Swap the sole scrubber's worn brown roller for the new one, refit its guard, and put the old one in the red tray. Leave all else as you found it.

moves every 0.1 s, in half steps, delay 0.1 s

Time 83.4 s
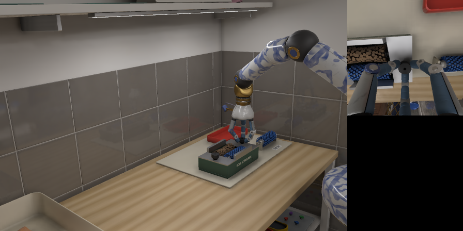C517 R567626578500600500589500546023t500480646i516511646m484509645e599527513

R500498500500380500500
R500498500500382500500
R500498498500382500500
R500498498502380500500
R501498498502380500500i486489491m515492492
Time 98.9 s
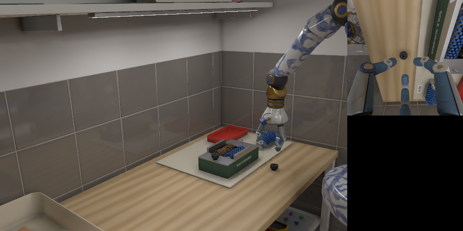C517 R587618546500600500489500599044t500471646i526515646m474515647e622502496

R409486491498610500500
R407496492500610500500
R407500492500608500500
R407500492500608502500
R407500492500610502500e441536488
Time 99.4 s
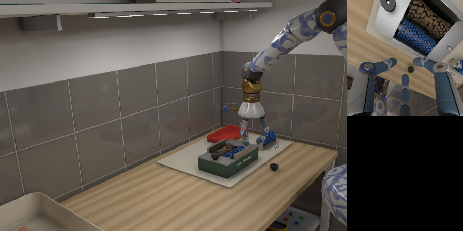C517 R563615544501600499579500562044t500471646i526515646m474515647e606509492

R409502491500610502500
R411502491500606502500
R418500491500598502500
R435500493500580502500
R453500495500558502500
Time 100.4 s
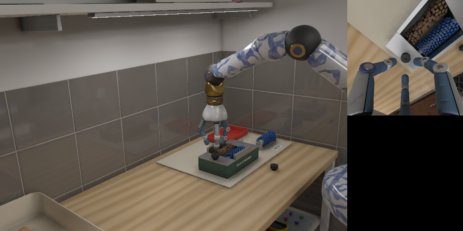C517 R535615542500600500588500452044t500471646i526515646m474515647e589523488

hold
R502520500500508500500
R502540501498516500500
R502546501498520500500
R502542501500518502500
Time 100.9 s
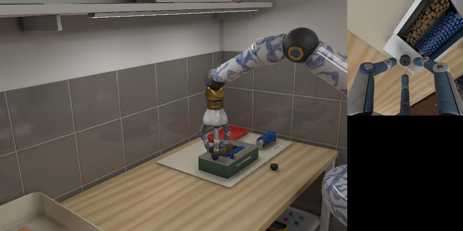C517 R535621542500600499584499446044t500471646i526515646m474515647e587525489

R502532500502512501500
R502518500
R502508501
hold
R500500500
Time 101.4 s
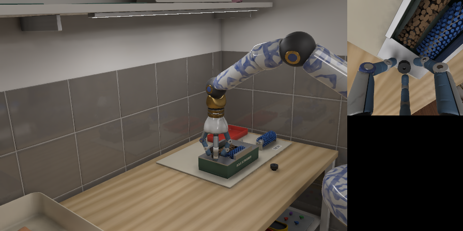C517 R536627542500600500580500440044t500471646i526515646m474515647e586528489

hold
Rt500503500i498499500m503498500
Rt500508500i493496500m507496500
R500500500500498500500t500512500i490494500m511494500
R500500500500496500500t500502499i497498499m503498499
R500500500500494500500t500506497i491495496m509495496
R502500500500490500500t500512493i485492491m515491490
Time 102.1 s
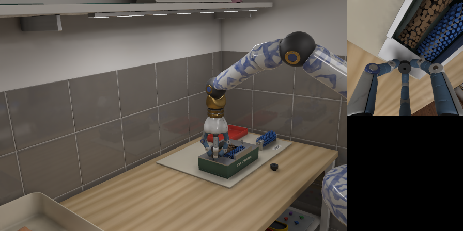C517 R535627542500600500581500441028t500477647i519510646m481511646e586528489

R502498500500480500500t500517492i481489489m520489488
R500498500500442500500t500513494i486492492m516492491
R500496500500404500500t500510496i490494495m512495494
R500496500500386500500t500511495i488492493m514494493
R500496500502382500500t500513494i486491491m516493491
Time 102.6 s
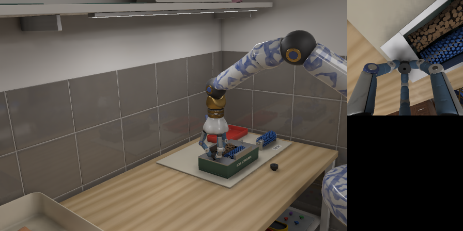C517 R536627542500600500599500490024t500479645i516510645m483509645e588526493

R502496500502382500500t500515493i483489490m518491490
R501498498502382500500
R500496498500382500500
R501496498500382498500
R501496498500382500500
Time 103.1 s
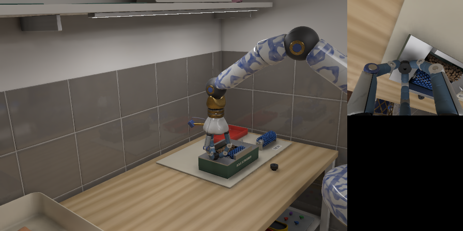C517 R535627543500600500563500578023t500480645i517510645m484509645e592525499

R501496498500382500500
R501498498502382500500
R501498498502382500500t500513494i482488489
R501496498500382500500
R501498498500382498500
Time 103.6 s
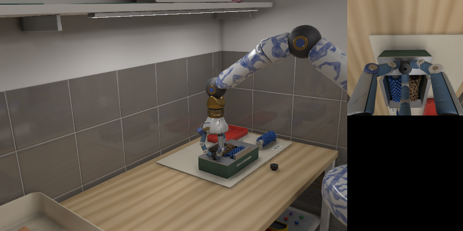C517 R535627543499600500450499586023t500480645i516510645m483510645e597524507

R503498497501382498500
R503498497502380500500
R503498497500382500500i483487489m519491489
R503498497500382498500
R503498497500384498500
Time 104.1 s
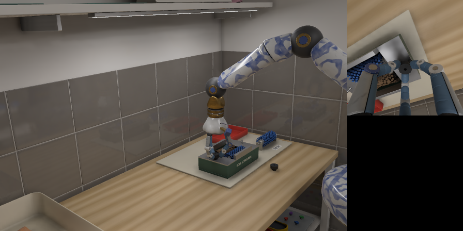C517 R535627542499600500400499504023t500481645i516511645m483510645e601525512

R503498497500382500500
R504498499502382500500
R503498497502380500500
R503498497500384500500e520514532
R504498499500382500500
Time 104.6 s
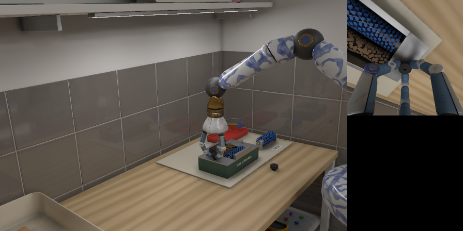C517 R535627542500600500450500413023t500480645i516510645m483510645e605528519

R504498499502382500500
R504498499502382500500
R504498499502382500500i484487489m520492489
R504498499500382500500
R504498499500384498500
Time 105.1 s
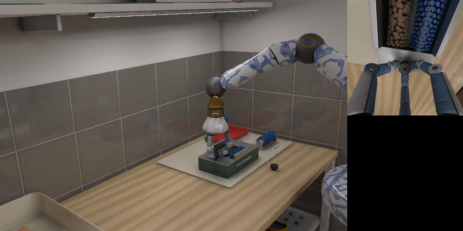C517 R535627542499600500564500423023t500479645i516509645m483509645e610533528

R504498499502390500500
R502498500500430500500
R502498500500476500500
hold
Rt500509496i489492493m512497494
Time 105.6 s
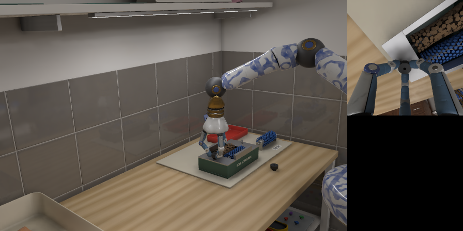C517 R535627542500600500597500477023t500479645i517509645m484509645e611535530

Ri490492494
hold
Rt500505498i494496497m506498497
Rt500501500i499500500m500499500
R502498500500502500500t500499500i500501500m499500500
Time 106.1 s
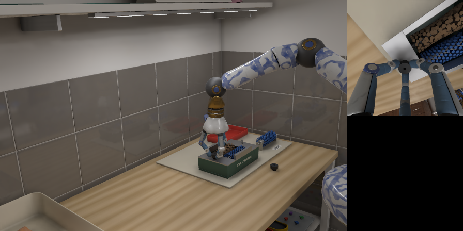C517 R535627542500600500597500476025t500478646i517509645m483510645e611535530

R502498500500506500500t500499500i501501500m499501500
R502500500500508500500t500498500i501501500m499501500
R500500500500512500500t500498500i502501500m498501500
R500500500498538500500t500494500i505503501m494503501
R500498500498580500500t500494500i506504501m494504501
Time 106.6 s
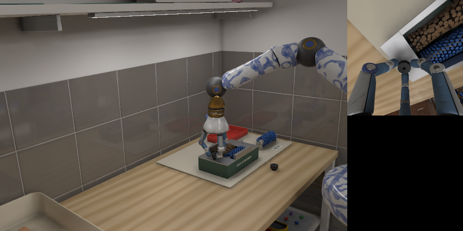C517 R536626542500600500594500467031t500475646i520510645m481511645e611535530

R500498500498608500500t500496500m495503501e489486482
R500498500500618498500m497502500
R500500500500618498500i502502500m498501500
R498498500498620500500
R500500500498618500500
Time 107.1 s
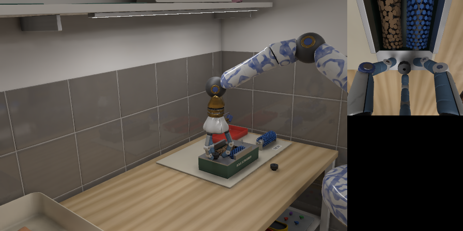C517 R535626542500600500521500402043t500470646i525515646m475515646e608531525

R500500500500618500500
R500500498500620500500
R500498500498620500500
R500498500498618500500
R500498502498620500500
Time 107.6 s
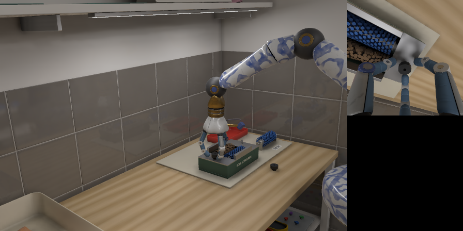C517 R536626542500600500422499438044t500470646i526515646m475515646e604527518

R500500500498618500500
R500500500498618499500
R500498500500618498500e485496479
R500498500500618500500
R500500500500618500500
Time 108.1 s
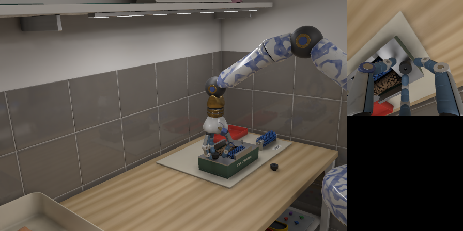C517 R535626542500600500415500552044t500470646i526515646m475515646e599525510

R500500500498618500500
R500500500498618500500
R500498500500620500500
R500500500500620500500
R500500500500620502500
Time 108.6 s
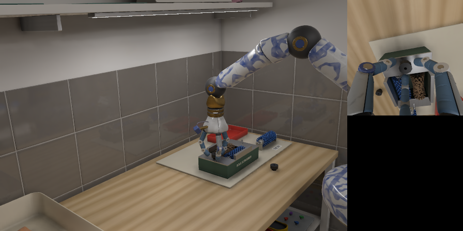C517 R535626542500600500498500600044t500470646i526515646m475515646e595524504

R500500500500618500500
R500498500498616500500
R500500500498618500500
R500500500500618500500
R500500498500618500500
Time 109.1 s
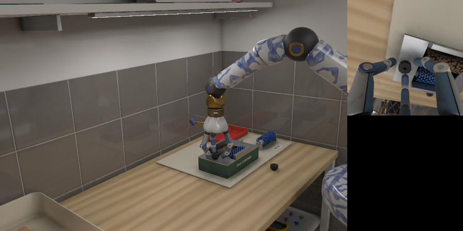C517 R535626543500600500593500536044t500470646i526515646m475515646e590526495

R500500498500620500500
R500500500498620500500
R500500500498620500500
R500498500500592500500
R500500500500544500500
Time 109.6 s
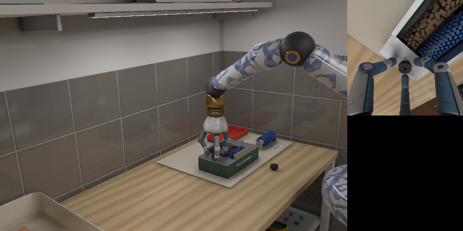C517 R535626542500600499582500442044t500470646i526515646m475515646e586528490

hold
hold
hold
Rt500505500i496498500m504498500
R500498500500498500500t500510500i491495500m509495500
R500498500500496500500t500511500i491494500m510494500
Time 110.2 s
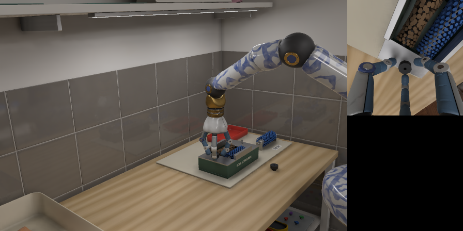C517 R535626542500600499575500434040t500472646i524514646m476514646e585528489

R500500500500494500500t500502500i499499500m501499500
R500500500502490500500t500504499i495497498m505497498
R500500500502478500500t500508497i489494495m511494495
R502500500500440500500t500513495i484490492m516491492
R502498500500404500500t500509496i488492494m512493494
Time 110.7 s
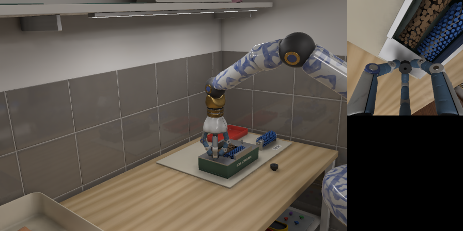C517 R535626542500600500581500442025t500480646i518511646m483510646e585528489

R500498500502384500500t500510496i488492494m512493494
R500498500502382500500t500511495i487491493m514493493
R500498500500380500500
R500498500500380500500
R500498500502382500500
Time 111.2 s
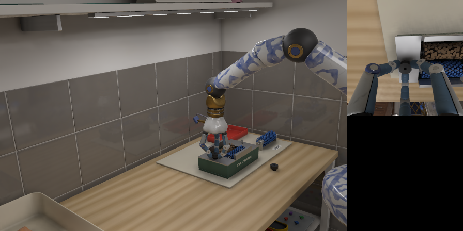C517 R535626542500600500592500539024t500481646i517511646m483510646e590525495

R500498500502382500500
R500498500502380500500
R500498500500380500500
R500498500500382500500
R500498500500382500500
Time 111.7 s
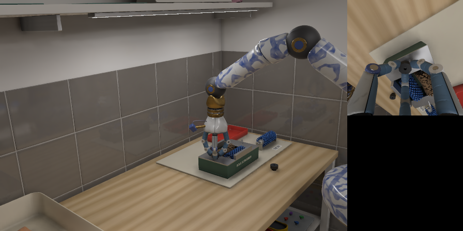C517 R535626542500600500506500600024t500481646i517511646m483510646e594524502

R500498500502382500500
R500498500502382500500i487490492
R502498500502380500500
R502498500500382500500
R500498500500382500500
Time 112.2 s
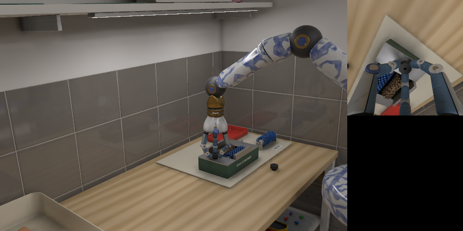C517 R535626543500600500413500550024t500481646i517511646m483510646e599524509

R500498500502382500500
R502498500502380500500
R502498500500380500500
R502498500500380500500
R502498500502382500500
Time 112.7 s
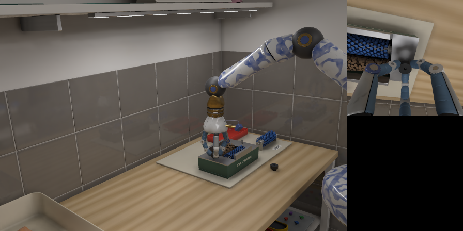C517 R535626542500600499424499435024t500481646i517511645m483510646e604527518

R502498500502382500500
R502498500502382500500
R502498500500382500500i488489493
R502498500500380500500
R502498500500382500500
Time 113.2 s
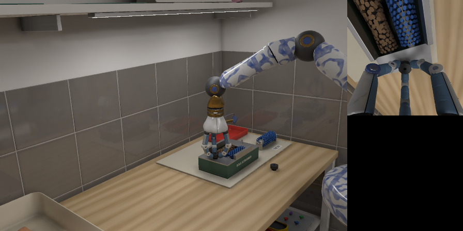C517 R535626542500600500524500403024t500480646i517510645m483509646e607531524

R502500500502380500500
R502500500502380500500
R502498500500388500500
R500498500500430500500
R500500500500476502500
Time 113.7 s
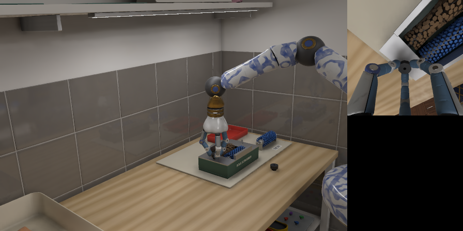C517 R535626542500600500596500472024t500480646i517510645m484509646e610535529

hold
R500498500500500500500
hold
Rt500509496i490493495m510494495
Rt500503499i497498499m503498499
R500500500500502500500t500499500i501500500m499500500
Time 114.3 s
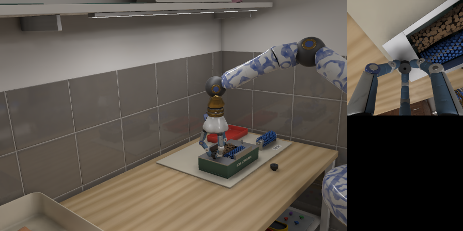C517 R535626542500600500597500476024t500480646i518510646m483510646e610535529

R502500500500504500500t500499500i501500500m499501500
R502500500500506500500t500498500i501501500m499501500
R500500500500510500500t500498500i502501500m498501500
R500500500500520500500t500494500i505503500m494503500
R500498500498558500500t500493500i506503500m493504500
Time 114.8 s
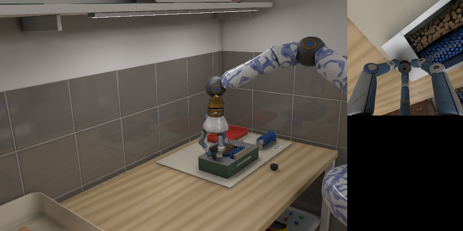C517 R535626542500600500594500467032t500476646i521512646m480511646e610534529

R500498500498598500500i505503500e493490487
R500498500500616500500
R500500500500618500500
R500498500498618500500
R500500500498618500500
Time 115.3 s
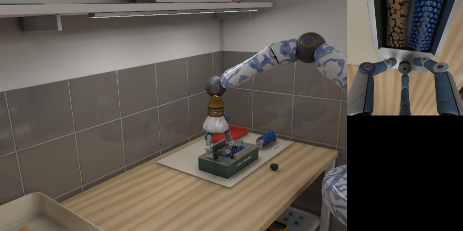C517 R535626542500600500521500402043t500470646i526515646m475515646e607530523

R500500502498618500500
R500500500498620499500
R500498500498618500500
R500498500500618500500
R500498500500620500500
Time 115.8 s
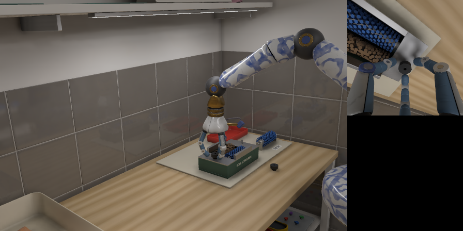C517 R535626543500600500422500437043t500470646i526515646m475515646e603526516

R498498500498620500500
R500500500498618500500
R500500500498618500500
R500500500498620500500
R500498500498620500500
